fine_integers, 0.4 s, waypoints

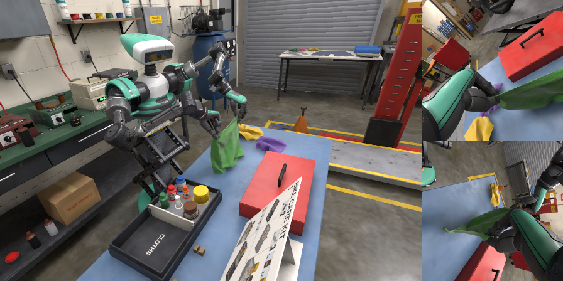R 566 -145 217, 41 16 -90, -40 92 -2, 0, tips 15 41 125, 24 49 125, 7 49 126, -10 43 56, -22 42 51. L 566 67 218, 9 2 -100, -97 -21 -10, 0, tips 16 -41 125, 26 -47 125, 6 -47 126, -10 -43 56, -22 -42 51. Base. Camera 1036 -825 663, -51 70 -49, 82 57 -5
56635,-14491,21711,-5579,26292,1005,0,1490,4140,12474,2383,4931,12543,672,4936,12565,-980,4272,5577,-2182,4170,5099,56626,6735,21764,-23828,19258,-926,0,1586,-4075,12514,2630,-4717,12463,632,-4739,12572,-1011,-4258,5580,-2181,-4195,5099,0,0,0

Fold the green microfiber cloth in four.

52969,-14650,19076,-5604,27410,1280,0,1851,7042,11086,1898,3426,11840,441,3506,11749,-989,4290,5544,-2146,4172,5104,52993,6761,19186,-23857,19341,-886,0,1825,-7151,11075,1879,-3435,11860,406,-3326,11690,-1025,-4281,5546,-2112,-4124,5185,1,-6,3
